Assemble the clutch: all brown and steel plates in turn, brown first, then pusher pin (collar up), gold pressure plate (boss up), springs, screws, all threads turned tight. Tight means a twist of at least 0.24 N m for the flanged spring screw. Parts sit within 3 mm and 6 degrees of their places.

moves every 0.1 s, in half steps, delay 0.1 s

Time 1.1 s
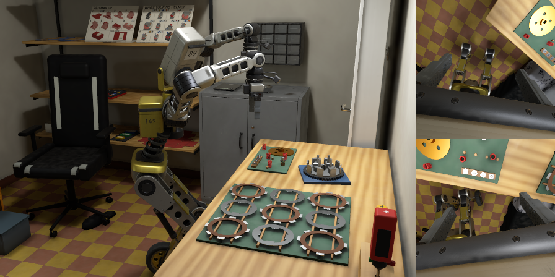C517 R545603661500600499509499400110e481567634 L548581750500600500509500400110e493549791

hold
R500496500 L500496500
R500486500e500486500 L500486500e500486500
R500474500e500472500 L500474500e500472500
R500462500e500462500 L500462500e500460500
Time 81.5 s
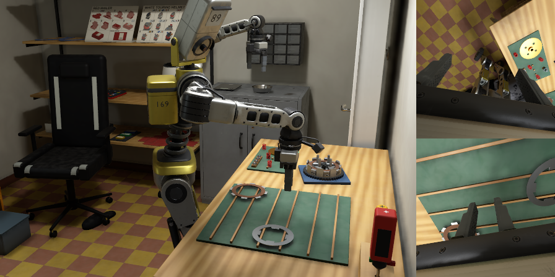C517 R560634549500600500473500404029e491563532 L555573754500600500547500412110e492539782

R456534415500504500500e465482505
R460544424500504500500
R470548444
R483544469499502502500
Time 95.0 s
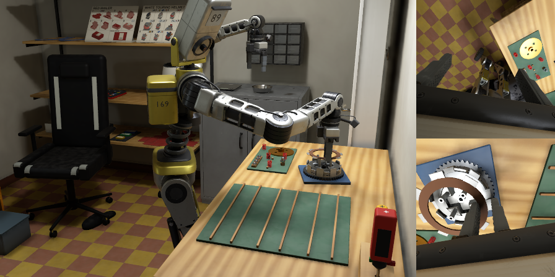C517 R608635619500600500493500400020e555591572 L555573754500600500547500412110e492539782

hold
R500514500
R502530501
R500542500
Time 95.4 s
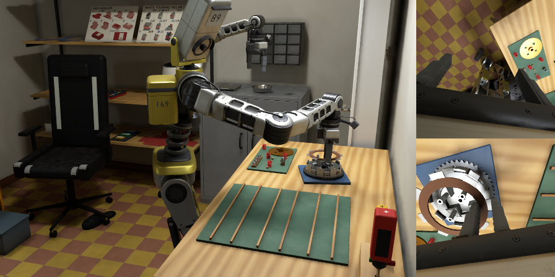C517 R608637619500600500493500400020e554591572 L555573754500600500547500412110e492539782

R500542500
R500536500
R502524501
R500512500
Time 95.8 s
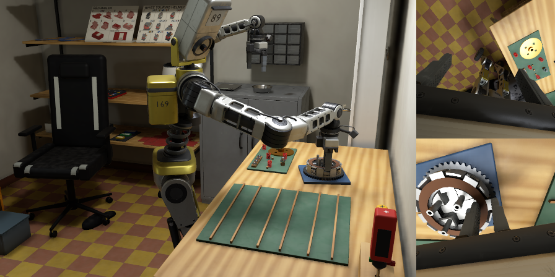C517 R608646619500600500493500400020e554595572 L555573754500600500547500412110e492539782

hold
hold
R500500500500500500510
R500500500500500500509
hold
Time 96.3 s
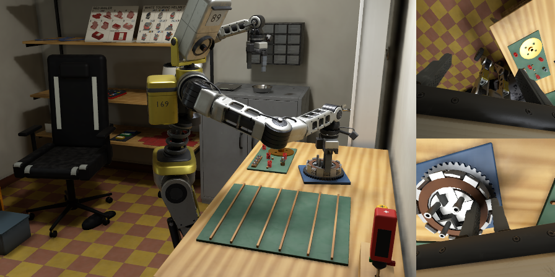C517 R608646619500600500493500400025e553595572 L555573754500600500547500412110e492539782

hold
R500492500
R500478500
R499454502
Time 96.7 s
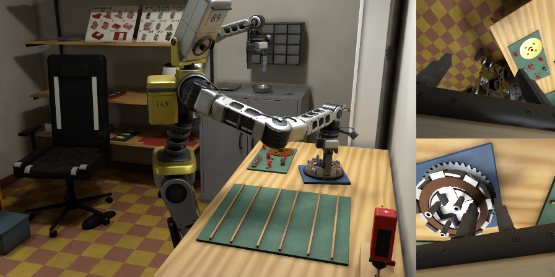C517 R608645619500600500493500400029e553595572 L555573754500600500547500412110e492539782

R496432502
R481432521500496500497
R456458549500490500497
R439482571500486500500
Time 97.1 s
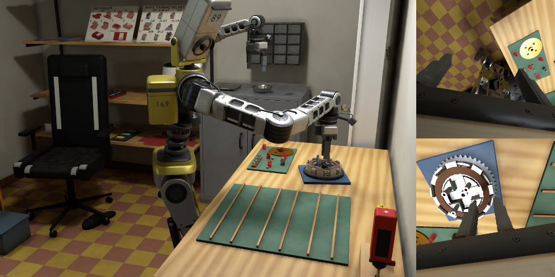C517 R605633622500600500495500400026e555590572 L555573754500600500547500412110e492539782

R433494577499484502500
R431500576499484502500e511496520
R431504576500486500500e513496526
R432506574500486500496e515492530
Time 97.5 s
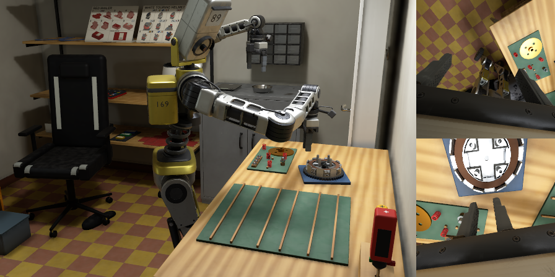C517 R591632638500600500506500400026e556591576 L555573754500600500547500412110e492539782

R434512575500486500500e518492538
R440524569500486500500
R446540559502488501500
R460548542501492503500
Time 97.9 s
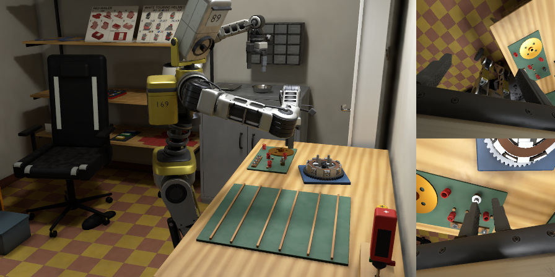C517 R578635653501600499516499401022e560590583 L555573754500600500547500412110e492539782

R481542521
R495530509
R499514502
hold
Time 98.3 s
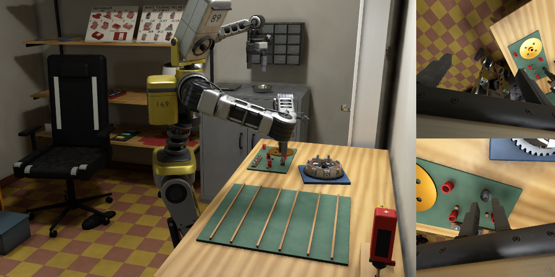C517 R574643657500600499519500402022e560595587 L555573754500600500547500412110e492539782

hold
R503514499
R505528499501498498500
R505532499
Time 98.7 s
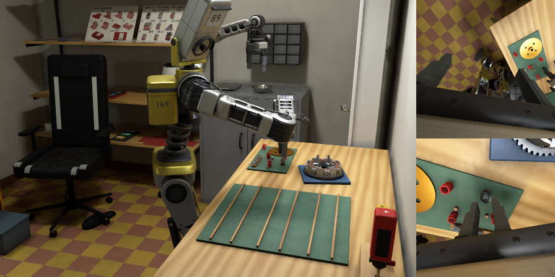C517 R574645657500600500519500402022e559595587 L555573754500600500547500412110e492539782

R504526498
R500516500
R500506500
hold
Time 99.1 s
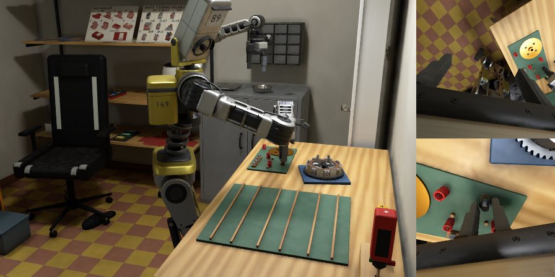C517 R574650657500600500520500402022e558597587 L555573754500600500547500412110e492539782

R500498500500500500478
hold
hold
hold
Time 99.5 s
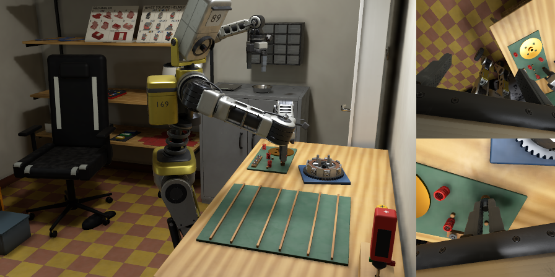C517 R574650657500600500520500402011e559597587 L555573754500600500547500412110e492539782

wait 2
R500486500
R503468499
R506442497500502500500
R511426493
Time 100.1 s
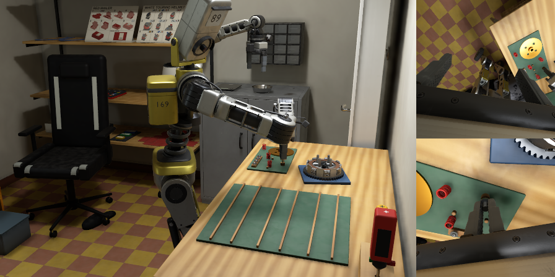C517 R575647657500600500520500402011e559596587 L555573754500600500547500412110e492539782

R529424477500506500500
R549434463500512500500
R566454453500516500500
R576476447500516500500
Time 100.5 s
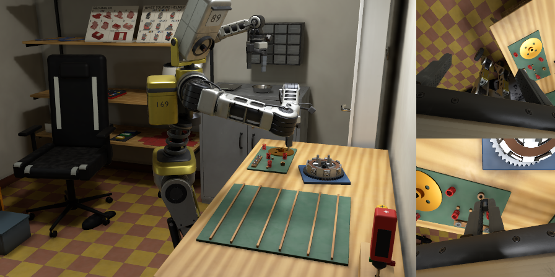C517 R580632653500600500515500401011e560588584 L555573754500600500547500412110e492539782

R581492443500516500500
R581498443500518500500
R577502445498516499500
R569506452498514499500
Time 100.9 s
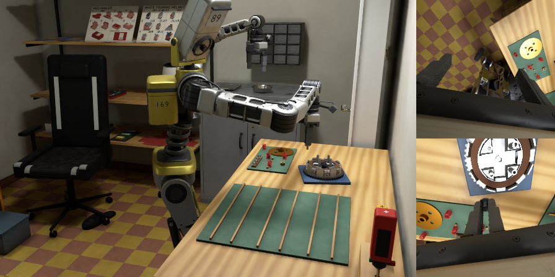C517 R597628641500600500502500400011e560585580 L555573754500600500547500412110e492539782

R550510464499512497500
R532512477501508498500
R516508488
hold
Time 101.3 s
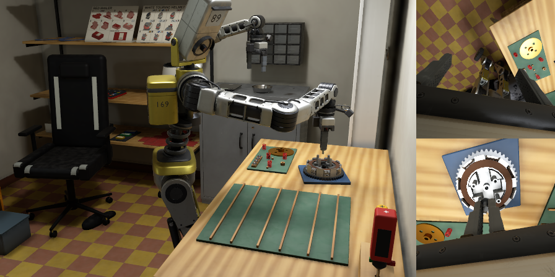C517 R608630633500600500494500400011e560584580 L555573754500600500547500412110e492539782

R500500500498500499500
hold
R500502500
R499516502
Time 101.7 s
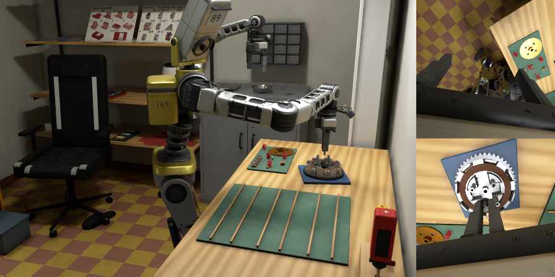C517 R609631632501600500493500400010e560584580 L555573754500600500547500412110e492539782

R499534502
R500544500
R500542500
R500530500
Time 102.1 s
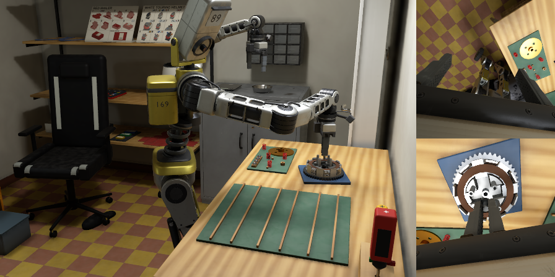C517 R609637633500600500493500400010e560587581 L555573754500600500547500412110e492539782

R500518500
R500514500
R500516500
R500520500
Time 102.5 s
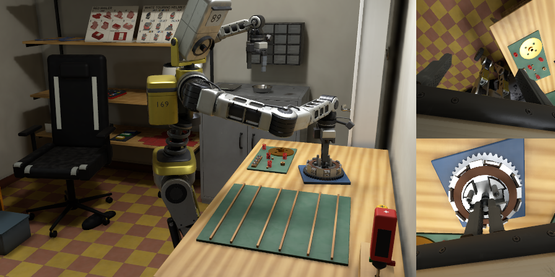C517 R609642632500600500493500400010e559589581 L555573754500600500547500412110e492539782

R500520500
R500514500
hold
R500500500
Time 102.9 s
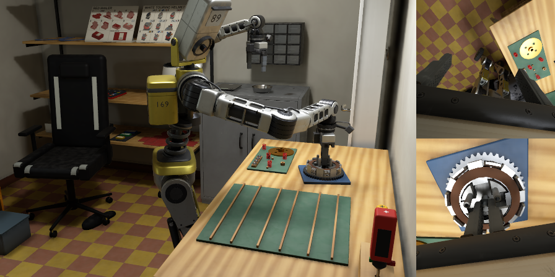C517 R609645632500600500493500400010e559590581 L555573754500600500547500412110e492539782

hold
R500500500500500500510
R500500500500500500507
hold
hold
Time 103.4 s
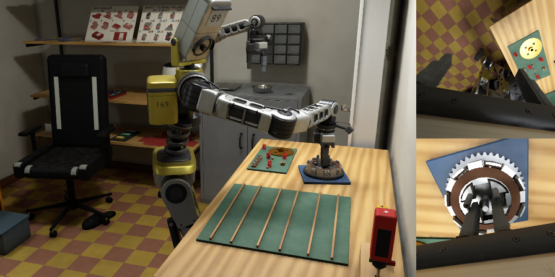C517 R609645632500600500493500400020e559590581 L555573754500600500547500412110e492539782

R500496500
R500484500
R500466500
R496446507
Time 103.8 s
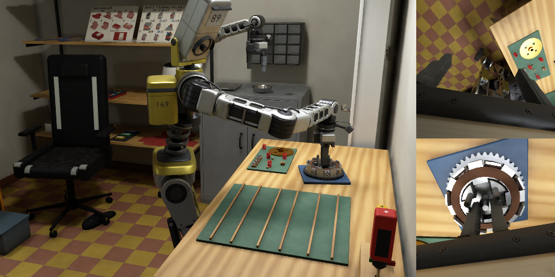C517 R609644633501600500493500400017e559590581 L555573754500600500547500412110e492539782

R491434520500502500504
R477448549500506500500
R464474576500510500507
R457494591499510502500
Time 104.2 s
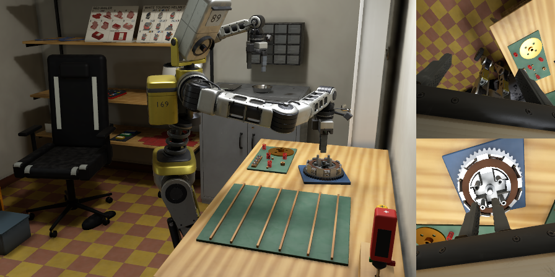C517 R607632637501600500491500400021e561585583 L555573754500600500547500412110e492539782

R456498593499512502503
R456500593502512501500
R456500593502510501503e507512564
R456500593500510500500
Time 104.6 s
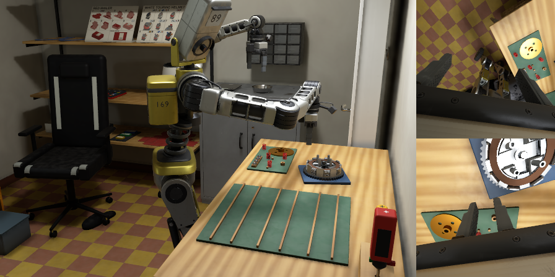C517 R598631657500600500483500401027e563586594 L555573754500600500547500412110e492539782

R456500593500512500503
R456502593500512500500
R456504593500510500503
R458514589500510500500
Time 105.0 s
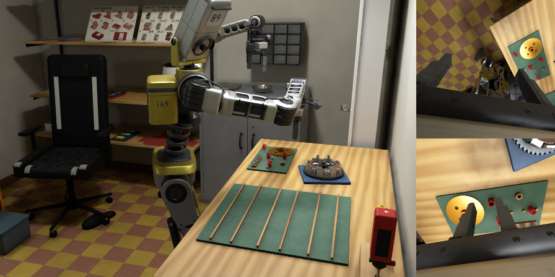C517 R588632677500600499475499403033e564587610 L555573754500600500547500412110e492539782

R460528583502510501500
R468550564502508501500
R479566545
R489560524501502498500
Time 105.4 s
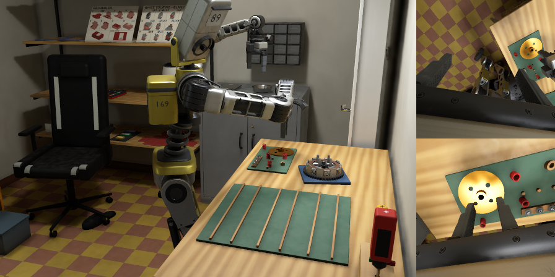C517 R580638694499600500468499405036e561589625 L555573754500600500547500412110e492539782

R497544510
R500522500
R501508498500500500500
hold
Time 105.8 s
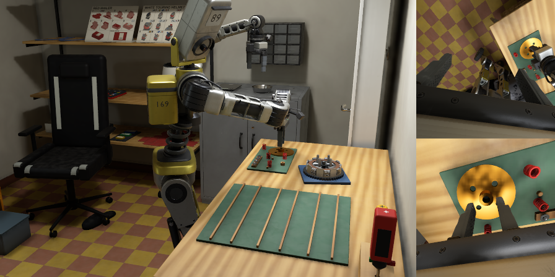C517 R578647697500600500467500406036e559593628 L555573754500600500547500412110e492539782

hold
R501514498
R502526497
R503532495
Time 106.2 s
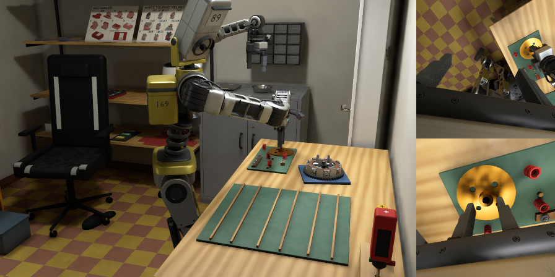C517 R579648697500600500467500406036e559594628 L555573754500600500547500412110e492539782

R503526499
R500514500
hold
hold
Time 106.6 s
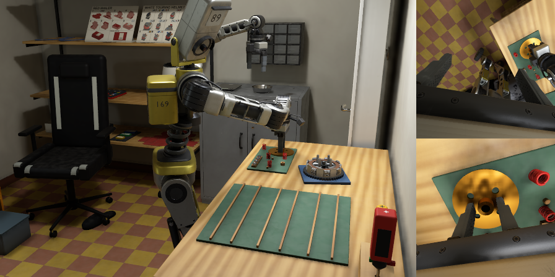C517 R579654697500600500467500406036e558596628 L555573754500600500547500412110e492539782

R500500500500502500476
hold
R500500500500500500500
hold
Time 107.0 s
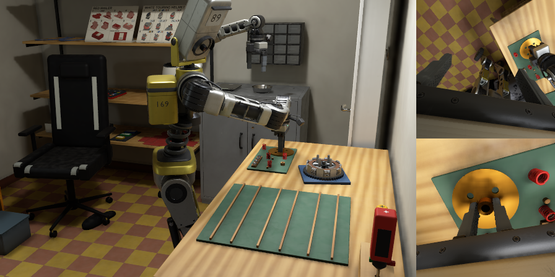C517 R579654696500600500466500406025e558596628 L555573754500600500547500412110e492539782

hold
hold
R500484500e501500498
R501466498
R506440490500498500500
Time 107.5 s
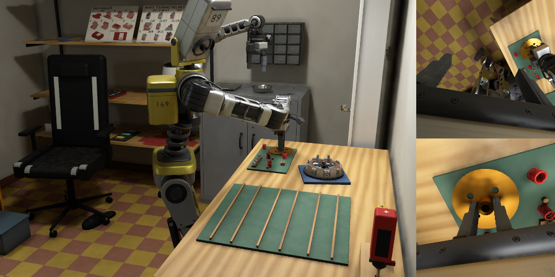C517 R579652696500600500467500406025e558596627 L555573754500600500547500412110e492539782

R512424475
R523426451500494500500
R534440429500492500500
R541458415500490500500
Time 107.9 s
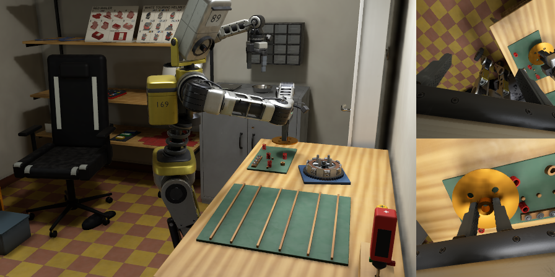C517 R582637689501600500470500405025e562590622 L555573754500600500547500412110e492539781

R543474409499488502500
R544486407499488502500
R544492407500488500500e497502425
R545496406500490500500
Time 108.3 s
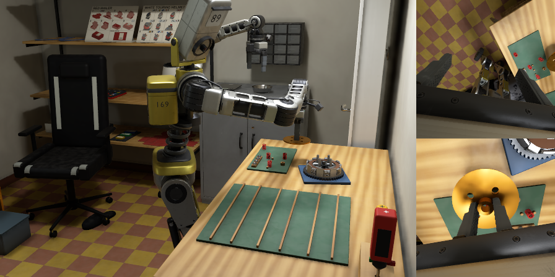C517 R592632670500600500478500403025e564587606 L555573754500600500547500412110e492539781

R543500405500490500500
R545502406500488500500
R545502406498488499500
R543504409498490499500
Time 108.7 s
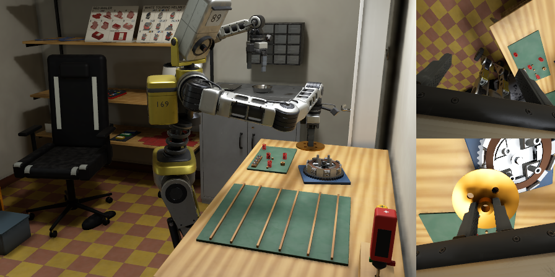C517 R601632649500600500486500401025e563587591 L555573754500600500547500412110e492539782

R538506418500490500500
R529508438500492500500
R518510460
R508508482
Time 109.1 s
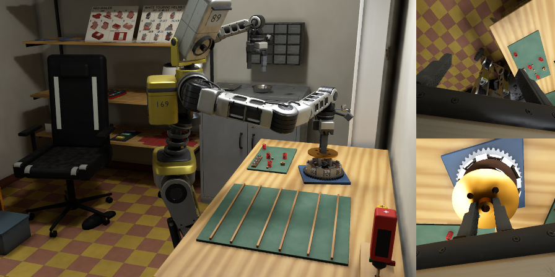C517 R608634634500600500493500400025e560586582 L555573754500600500547500412110e492539782

hold
hold
hold
R500504500500498500500
R502510501
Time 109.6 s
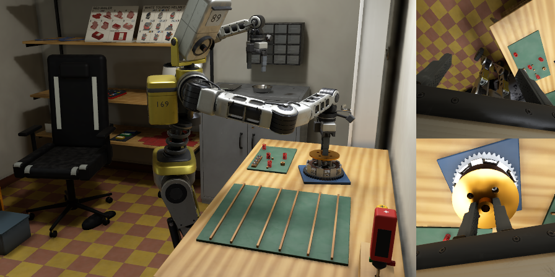C517 R609635632500600500493500400025e560586580 L555573754500600500547500412110e492539782

R500514500
R499514502
R500522500
R500532500
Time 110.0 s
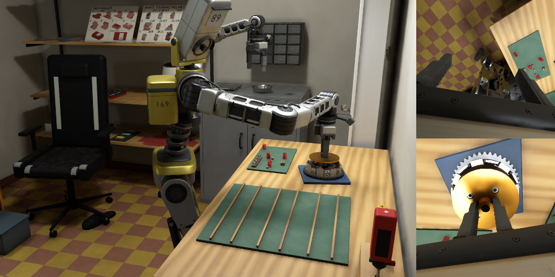C517 R609638633500600500493500400025e559587581 L555573754500600500547500412110e492539782

R500532500
R500522500
R500510500
hold
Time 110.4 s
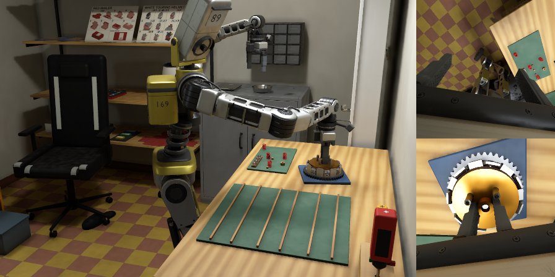C517 R609644632500600500493500400025e559590581 L555573754500600500547500412110e492539782

R500500500
hold
R500500500500500500510
R500500500500500500506
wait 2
